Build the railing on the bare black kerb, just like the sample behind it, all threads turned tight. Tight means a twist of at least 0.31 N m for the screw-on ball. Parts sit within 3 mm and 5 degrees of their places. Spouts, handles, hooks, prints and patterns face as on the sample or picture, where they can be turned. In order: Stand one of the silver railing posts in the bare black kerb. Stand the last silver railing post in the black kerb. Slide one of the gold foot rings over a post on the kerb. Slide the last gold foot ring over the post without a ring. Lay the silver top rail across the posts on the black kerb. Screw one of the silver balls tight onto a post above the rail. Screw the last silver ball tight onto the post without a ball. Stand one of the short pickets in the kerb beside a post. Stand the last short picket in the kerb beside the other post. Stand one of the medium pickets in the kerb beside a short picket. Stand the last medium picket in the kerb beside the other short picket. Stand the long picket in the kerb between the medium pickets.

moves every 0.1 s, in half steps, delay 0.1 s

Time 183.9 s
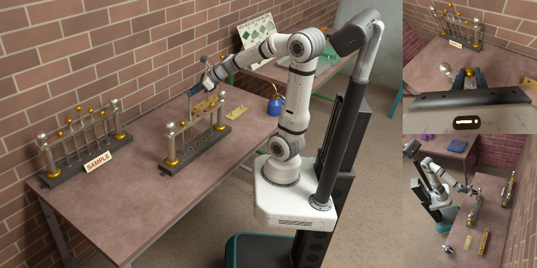C536 R488687580424564509512500599024e585602514

R501568502
R501554502
R502538499
R502518499
hold
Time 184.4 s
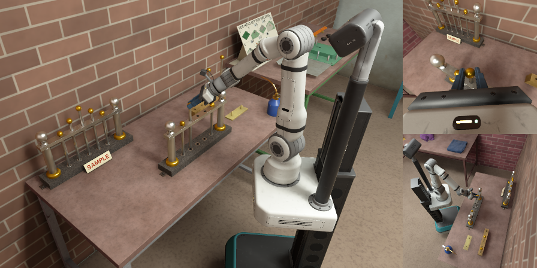C536 R488701580424564509512501599024e578602522

R500500500
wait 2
R500500500
R500502500
R500506500
R500510500
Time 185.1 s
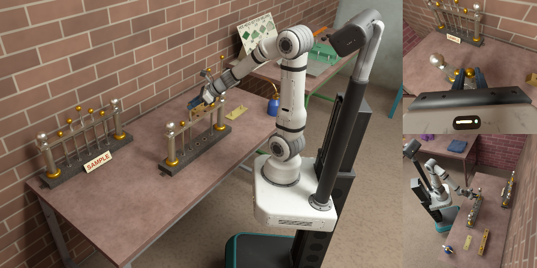C536 R488701580424564509512501599024e578603522

R500512500
R500512500
R500510500
R502510499
R502512499
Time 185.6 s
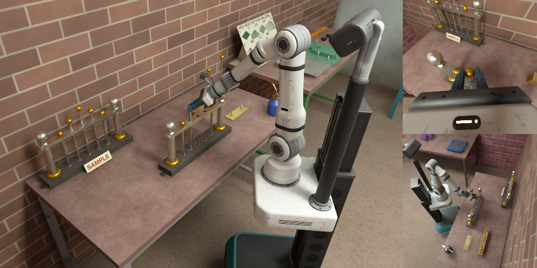C536 R488704580424564509512501599024e576603524

R500512500
R500512500
R500512500
R500512500
R500508500
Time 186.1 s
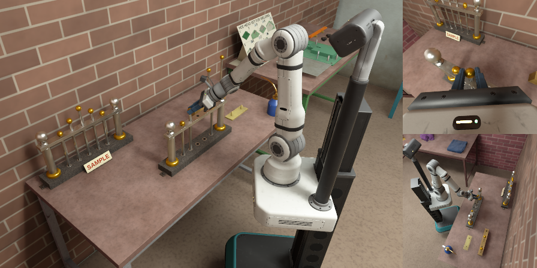C536 R488708580424564509512501599024e575603526

hold
hold
hold
R500500500500500500510
hold
hold
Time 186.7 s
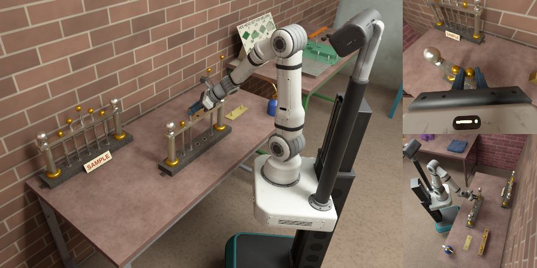C536 R488708580424564509512501599024e574603527

hold
hold
hold
hold
hold
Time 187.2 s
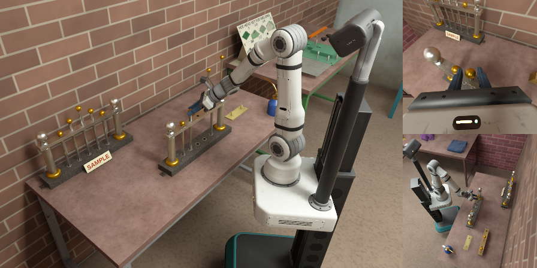C536 R488708580424564509512500599034e574603527

hold
hold
hold
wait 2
R503490500500502500503
R511478505
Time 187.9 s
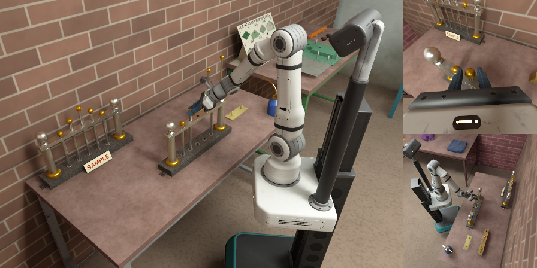C536 R488708580424564509512500599034e574603527

R527460517500506500500
R544452537500510500500
R548454567500514500500
R542466593500516500500
R529478612500516500500
